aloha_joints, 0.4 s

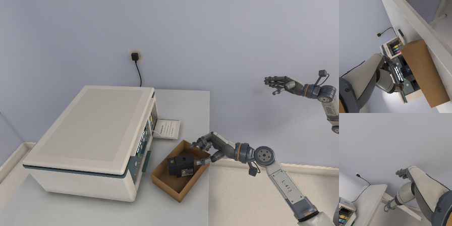R joints 29 14 -29 131 -2 -72 109, 505 -21 868, 62 77 -19, 78 -62 2, 96, tips 15 -12 123, 21 106 124, 4 106 125, -13 107 122, -28 104 102. L joints 127 109 -115 120 24 -47 -23, 431 535 868, 41 89 -21, -91 42 0, 36, tips 15 -11 124, 15 -82 126, 7 -43 74, -10 -40 65, -21 -39 59. Torso joints 309. Camera 102 838 1448, 64 -41 -65, -59 -81 -7
[2.217, 1.907, -2.008, 2.096, 0.418, -0.815, -0.408, 0.38, 0.015, -0.011, 0.124, 0.015, -0.082, 0.126, 0.007, -0.043, 0.074, -0.010, -0.040, 0.065, -0.021, -0.039, 0.059, 0.513, 0.250, -0.498, 2.290, -0.041, -1.262, 1.901, 1.00, 0.015, -0.012, 0.123, 0.021, 0.106, 0.124, 0.004, 0.106, 0.125, -0.013, 0.107, 0.122, -0.028, 0.104, 0.102, 0.309]

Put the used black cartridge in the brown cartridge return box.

[2.272, 1.854, -1.853, 2.166, 0.602, -1.011, -0.524, 0.38, 0.015, -0.011, 0.124, 0.015, -0.082, 0.126, 0.007, -0.043, 0.074, -0.010, -0.040, 0.065, -0.021, -0.039, 0.058, 0.515, 0.250, -0.498, 2.290, -0.040, -1.264, 1.901, 1.00, 0.015, -0.012, 0.123, 0.021, 0.106, 0.124, 0.004, 0.106, 0.125, -0.013, 0.107, 0.122, -0.028, 0.104, 0.102, 0.308]
